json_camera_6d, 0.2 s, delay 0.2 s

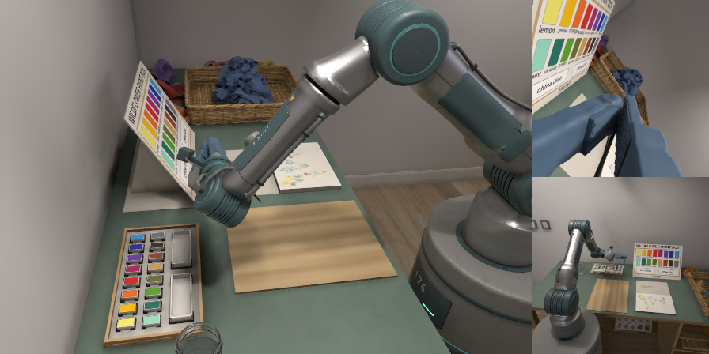R -122 -71 921, -19 -45 87, 77 -62 -15, 1. Base. Camera 671, 4 -83 -55
{"arm": {"position": [-0.122, -0.071, 0.921], "rotation": [-0.609, -0.640, -0.468, 0.769, -0.620, -0.154], "gripper": 0.001}, "base": [0.000, 0.000, 0.000]}

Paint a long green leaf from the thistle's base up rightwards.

{"arm": {"position": [-0.066, -0.116, 0.994], "rotation": [-0.603, -0.718, -0.347, 0.797, -0.519, -0.310], "gripper": 0.000}, "base": [0.000, 0.000, 0.000]}
